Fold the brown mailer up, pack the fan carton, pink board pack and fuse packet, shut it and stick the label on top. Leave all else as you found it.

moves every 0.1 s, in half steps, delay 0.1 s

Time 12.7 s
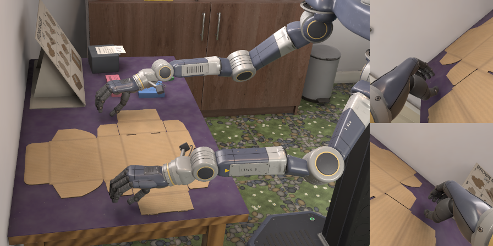C530 R452708622454587481419450468030t515524624i521570625m504569625r488570621l472572609e570680668 L478708510450587498587550503029t515475624i521430625m504431625r488430622l472428609e605676510

R502504498 L503500503
R502504498 L503502503
R504504501 L502504500
R504504501 L502504500
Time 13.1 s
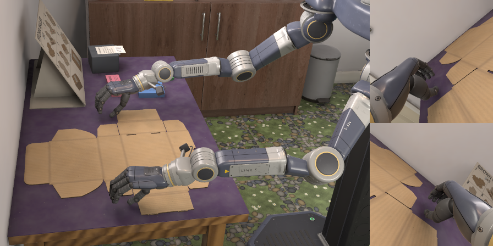C530 R452709621453587481419450468030t515524624i521570625m504569625r488570621l472572609e570680668 L478709510450587498587550503029t515475624i521430625m504431625r488430622l472428609e605676511

R502504500 L503502503
R502504500 L503504503
hold
R504502501
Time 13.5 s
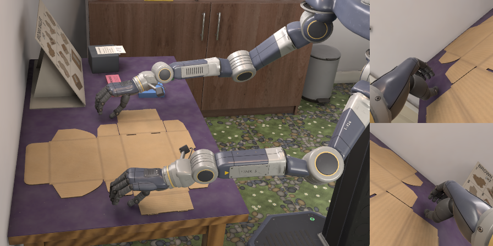C530 R452710621453587481419450468029t515525624i521570625m504569625r488570621l472572609e570680668 L478710510450587498587550503029t515475624i521430625m504431625r488430622l472428609e605676511

hold
R502502500t500498500 Lt500501501
hold
R504500499 L503500503
R512500501t499497501 L513500505
R522500505 L523500505500502500500
R527498506502498500500t500496501 L527498506t500503500
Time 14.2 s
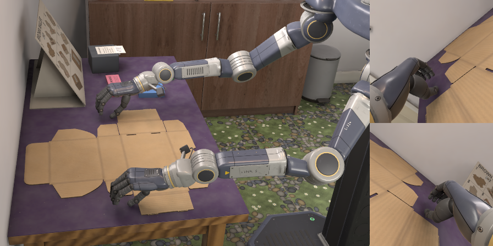C530 R453710622453587481419450468028t515526624i521570625m504569625r488570621l472572609e571681668 L479710510450587498587550503028t515474624i521430625m504431625r488430622l472428609e606677511

R526498504 L527498506
R516498503500500500500t500496501 L518498504
hold
R502500500t500496500
